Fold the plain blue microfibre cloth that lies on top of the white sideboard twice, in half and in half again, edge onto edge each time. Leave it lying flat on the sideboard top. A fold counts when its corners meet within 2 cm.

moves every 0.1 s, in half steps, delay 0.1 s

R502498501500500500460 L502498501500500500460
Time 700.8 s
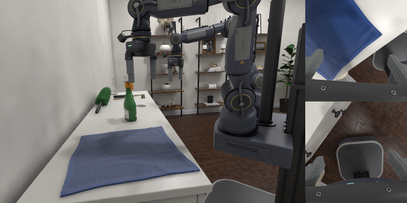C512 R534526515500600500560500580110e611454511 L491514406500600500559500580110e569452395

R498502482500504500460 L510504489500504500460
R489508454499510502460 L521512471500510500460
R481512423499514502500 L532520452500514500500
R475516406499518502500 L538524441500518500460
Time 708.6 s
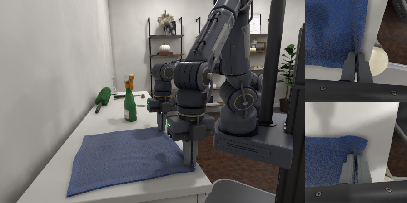C512 R506566415494600499596506527004e577502455 L523566354499600500597501526004e563453396

hold
R505502504 L504498501
R505486504499500502500 L504482501
R503464503498500506500 L502460501497500501500
R502434501498500512500 L501430503495500502500
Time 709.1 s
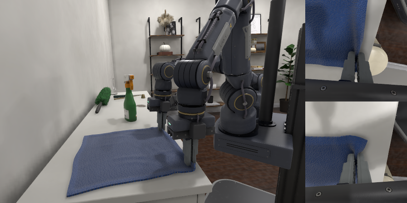C512 R506563415493600498596508527004e579499456 L523562354499600500597501526004e567452396

R502414501497500514500 L502412501495500502500
R502402501496500516500 L502404501494500504500
R501404503496500516500 L502406501494500504500
R502406501496500516500 L500406500494500504500
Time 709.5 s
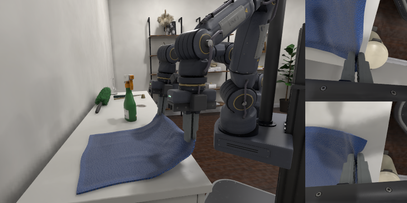C512 R506544415482598496595518526004e584488457 L523544355496600495596505526004e586451395

R502404501495500515500 L500404500495500502500
R502404501495500515500 L500406500495500502500
R497412501496502516500 L497414501492500504500
R488444498496502518500 L488446498492500504500
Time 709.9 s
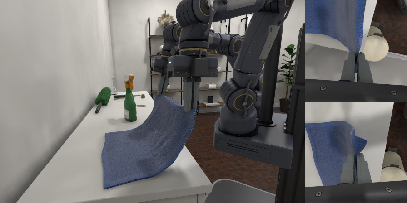C512 R506527415473596492593528526004e588481459 L523527354494599492596508526004e593452395

R479486494496500518500 L479486494494500504500
R472530494496500516500 L470530494494500504500
R472558494497500514500 L472556494494500504500
R474562495496500511500 L476564496494500504500
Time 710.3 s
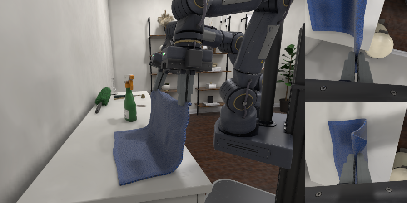C512 R501529413462592490589539524004e591479459 L517528353492599487596511525004e591452394

R481550495497500509500 L482552496
R492528499 L490528498
R500508500499500504500
hold
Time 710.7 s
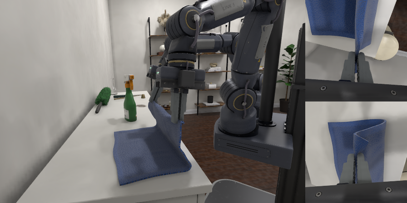C512 R498536413458590489587543523004e591479458 L514535352491598485596513525004e586451394

R502498501
hold
hold
hold
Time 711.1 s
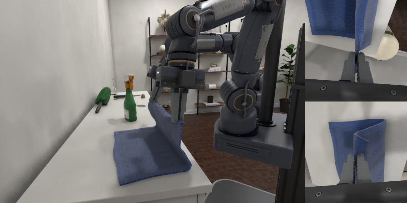C512 R498536413458590488587543523004e591479458 L515535352491598485596513525004e586451394

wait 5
R478512496499500508500 L481514495501500503500
R452524491497500514500 L457530491503500503500
R431538486495498519500 L436544488506502502500
R423540485494498523500 L428550487507500505500
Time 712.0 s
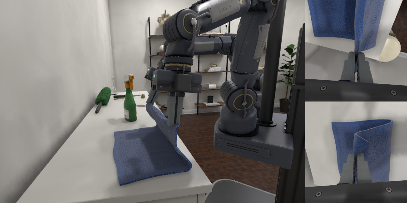C512 R494538412454588488585547523004e589483457 L511538351490599487596513525004e580451394

R423546485493498525500 L429556485507500505500
R426550486494500523500 L433558484507500505500
R443554486494500521500 L447560487507500505500
R459552489495500519500 L465558492507500505500
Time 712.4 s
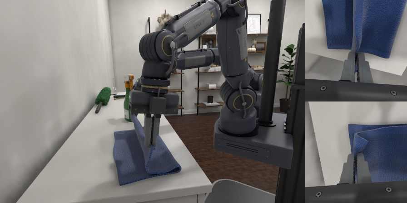C512 R478548408442580484577560521004e581495455 L496550348488599492596513526004e556455397

R477542494496500516500 L478546496
R486530497498500512529 L486532497503500503529
R494514498 L494514500
L500504500
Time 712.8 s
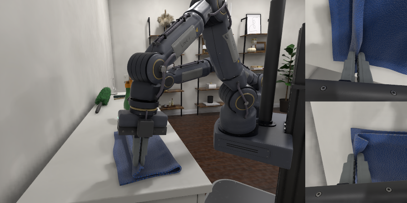C512 R471557406434573482570569520004e579502453 L489560347487599496595514526004e544460396

hold
hold
hold
hold
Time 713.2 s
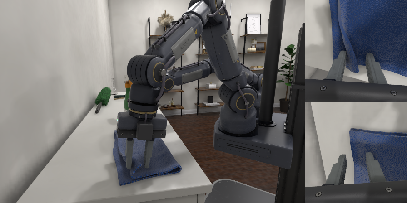C512 R471558406433572482569569520033e579503453 L489561346486599496595515526033e544460396

hold
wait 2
R496474499 L494472498
R492446497 L489452496500496500500
R509420503501500492500 L491454497503482499500
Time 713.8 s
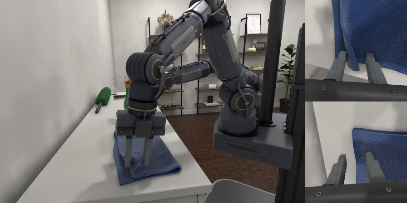C512 R470555406433572482569569520033e578503453 L488558346486599496595515526033e544460396

R535416508504500484500 L498474499506468496500
R562434516505498481500 L501484503508462495500
R584466520505500481500 L502486501508462496500
R599486521504500482500 L502486501508462496500
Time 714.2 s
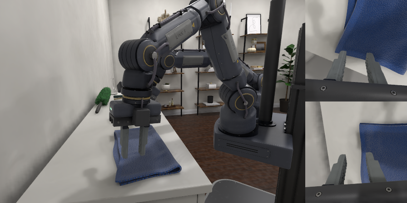C512 R480541409443580484577560522033e583491456 L487552346490599498586510550033e544460397

R617492523506500479500 L504484499508456495500
R633498531507500475500 L503484497510450495500
R639498538507500475500 L506488494510446495500
R631498549507500475500 L510494489511446493500
